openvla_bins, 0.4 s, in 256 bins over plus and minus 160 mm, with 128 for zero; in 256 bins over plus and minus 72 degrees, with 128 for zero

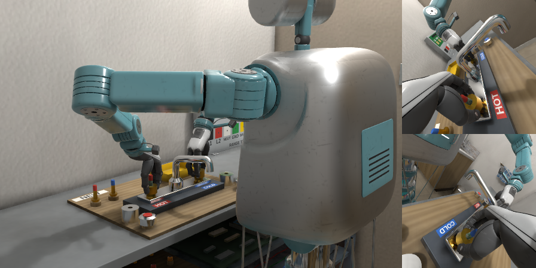R -7 120 1557, 0 97 23, -47 20 -86, 30, tips 15 23 124, 24 68 125, 6 68 125. L -146 154 1412, 0 97 23, -34 21 -92, 30, tips 14 -24 124, 24 -69 125, 6 -69 125. Base. Camera 546, 0 -97 -23

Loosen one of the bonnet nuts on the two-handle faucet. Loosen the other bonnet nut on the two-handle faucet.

128 128 128 128 87 118 39 128 128 128 128 128 128 128 129 128 129 128 128 128 87 118 41 128 130 129 128 127 128 128 128 128 128 128 128
